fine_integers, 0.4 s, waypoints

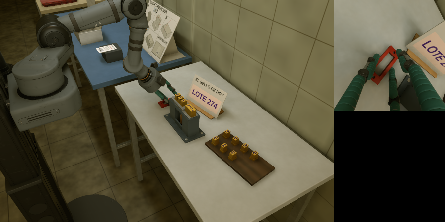R 575 120 826, 58 2 -81, 81 3 58, 50. Base. Camera 100 -821 1601, 34 70 -63, 89 -45 -3
57542,12019,82578,18385,18967,6116,5026,0,0,0

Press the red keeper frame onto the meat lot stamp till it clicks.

57439,11187,87652,19332,17747,5728,1040,3,-25,1
